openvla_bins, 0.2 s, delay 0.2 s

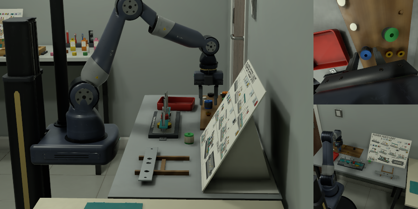R 202 -10 2044, 2 96 27, 100 0 -8, 44. Base. Camera 570, -2 -96 -27

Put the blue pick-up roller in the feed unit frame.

128 129 128 128 128 128 10 128 128 128
